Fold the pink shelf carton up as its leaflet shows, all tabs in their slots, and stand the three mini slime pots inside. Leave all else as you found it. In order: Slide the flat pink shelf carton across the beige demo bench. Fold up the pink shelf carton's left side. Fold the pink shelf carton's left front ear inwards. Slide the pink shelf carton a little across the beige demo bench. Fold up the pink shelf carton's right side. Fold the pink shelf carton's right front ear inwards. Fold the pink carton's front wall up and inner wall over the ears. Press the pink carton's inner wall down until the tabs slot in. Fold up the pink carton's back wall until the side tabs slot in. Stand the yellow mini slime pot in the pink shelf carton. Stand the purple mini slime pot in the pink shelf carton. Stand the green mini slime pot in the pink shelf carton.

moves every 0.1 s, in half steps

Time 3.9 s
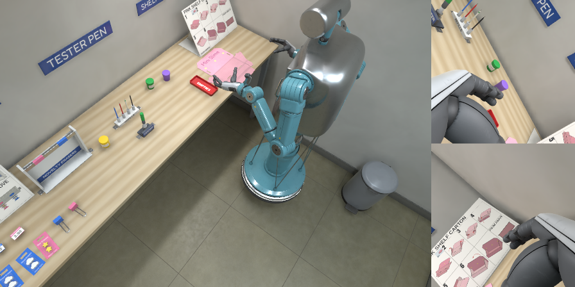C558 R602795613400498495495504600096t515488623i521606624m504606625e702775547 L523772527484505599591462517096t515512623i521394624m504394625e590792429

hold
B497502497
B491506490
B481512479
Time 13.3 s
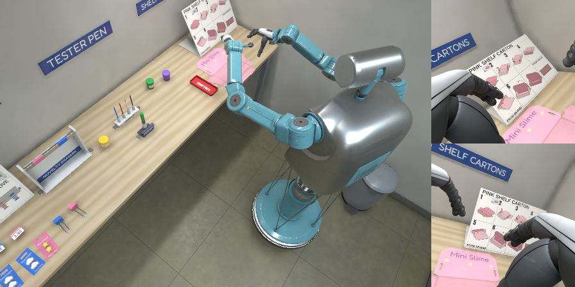C558 R562756564458591506458475587096t524483621i522609623m504615624e656748515 L531761560520591537546525415096t515512623i521394624m504394625e535742451

Rt512495497i501506497m500515494
Ri501506497m500512494
Rt508499499i501506497m500510495
Rt512500498i501506497m500507497
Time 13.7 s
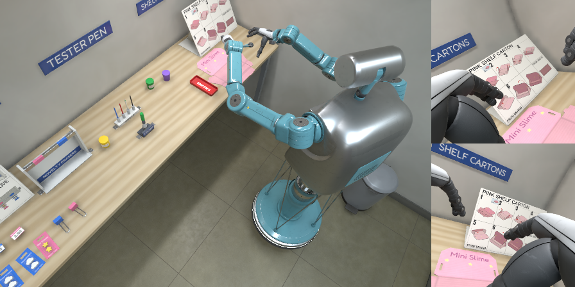C558 R562756564458591506458475587096t537478618i523611622m504632616e656748515 L531761560520591537546525415096t515512623i521394624m504394625e535742451

Rt513500497i500506497m500505498
Rt513500497i500506497m500504498
Rt513500496i500506497m500505498
Rt513501495i501506496
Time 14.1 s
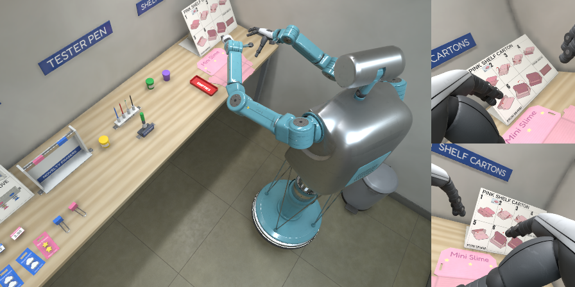C558 R562756564458591506458475587096t553478614i523616620m504639614e656748515 L531761560520591537546525415096t515512623i521394624m504394625e535742451

Rt513501495i501506496m500503498
Rt511501495i501506496
Rt509501496 Lt513510496i501492496m500486496
Rt510502495i500506496 Li502494497m500484495
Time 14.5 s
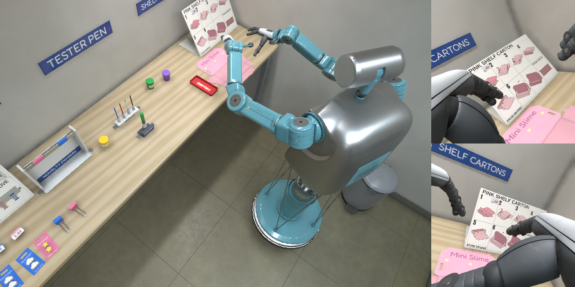C558 R562756564458591506458475587096t568480608i524619618m504642612e656748515 L531761560520591537546525415096t518514623i521393624m504390625e535742451

Rt510502495i500506496 Lt512508497i502494497m500485495
Rt510502494i500506496 Lt510503498i501494497m500486494
Rt510502493i501506496 Lt510501498m500489495
Rt510503493i501506496 Lt513501497i501494497m500492496
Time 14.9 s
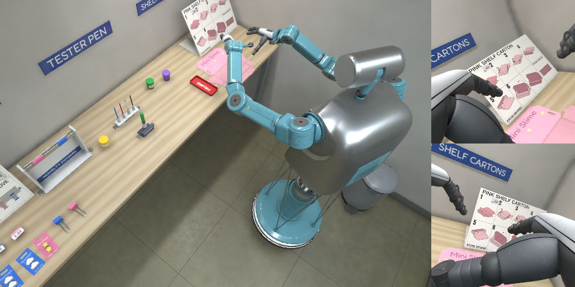C558 R562756564458591506458475587096t581482601i524622616m504642612e656748515 L531761560520591537546525415096t534522619i523390623m504370617e535742451

Rt509503493i501506496 Lt512500498i501494497m500494498
Rt507502495i500506496 Lt509500498i501494497
Rt506502495i500506495 Lt510500498i500494497m500496499
Rt506502494i500505495 Lt511499497i500494497m500495498
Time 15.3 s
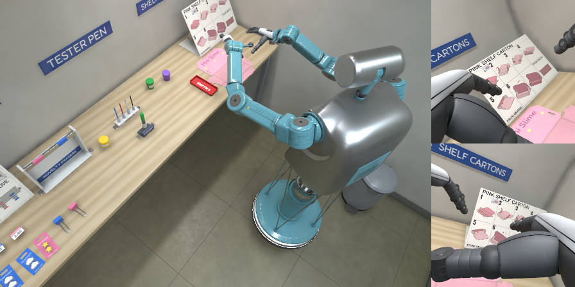C558 R562756564458591506458475587096t591485593i524629612m504642612e656748515 L531761560520591537546525415096t548522616i523387621m504364615e535742451

Rt508503493i501505495 Lt510499497i500494497m500495498
Lt512499496i501494497m500496498
Rt504502496i501505495 Lt512499495i501494497
Ri500505495 Lt512499494i501494496
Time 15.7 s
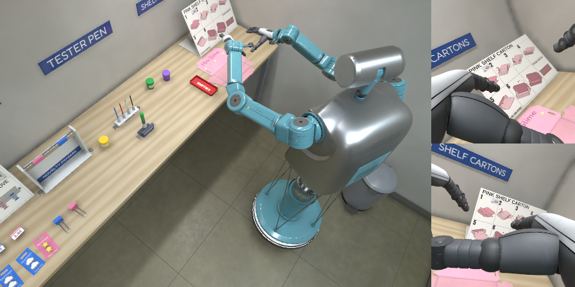C558 R562756564458591506458475587096t599488586i525631610m504642612e656748515 L531761560520591537546525415096t563521611i524381618m504358612e535742451

R500506500i500505495 L500506500t512498494i500494496
R500514500i500505495e494518497 L500516502t510498494i500494496e502516502
R500526500i501505495e490534496 L500526502t508498495e501534504
R498536502i501505495e490548498 L500536502t507498496i501494496e499548506
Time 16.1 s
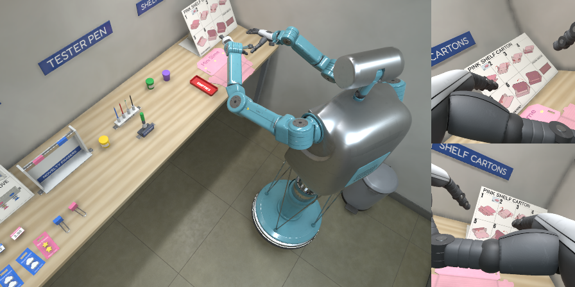C558 R562759564458591506458475587096t600489584i525633608m504642612e655752514 L531764560520591537546525415096t577519603i524377616m504358612e536745451

R498542502498500500500e492554501 L500542502t504499498i501494496e499556506
R500550500e492560501 L500550500t504499498i501494496e499562506
R500554500e494562499 L500554500t506499495i500495495e499562504
R500550500e494558501 L500548500t508498494i500495496e497558504
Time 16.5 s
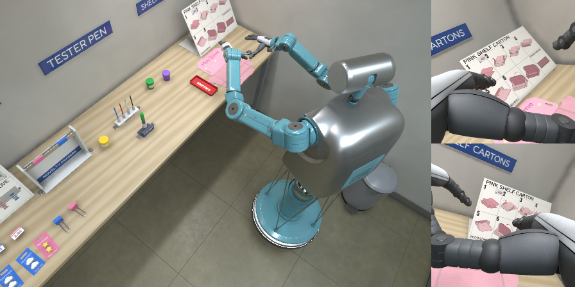C558 R562770564458591505458476588096t600489584i525634607m504642612e653764514 L531775561520591537546525415096t583517599i525371611m504358612e535758452

R500542500e493554503 L500542500498500500500t508498493i500495495e495554505
R500544500e493556503 L500544500t507498495i501495496e495554505
R500544500e495554505 L500544502t506498494i501495495e493554505
R500544500e495554505 L500544500t506497495e493556503
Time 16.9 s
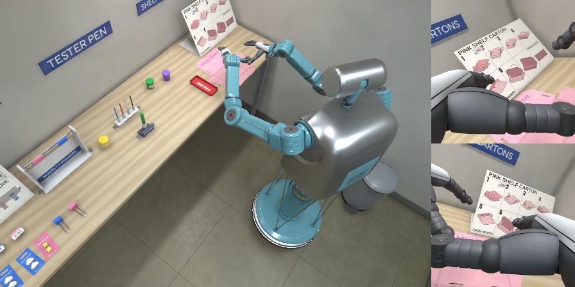C558 R562779564458591505458476587096t600489584i525634607m504642612e652776515 L531784561520591536546524414096t593514592i525367608m504358612e534770453

R500540502e493552505 L500542500t507497493i500497497e493556505
R498544500e493554505 L500544500i500496497e493556505
R498542500e493554507 L498542500e493556505
R500544500e493556505 L500544500i500499499e493558505
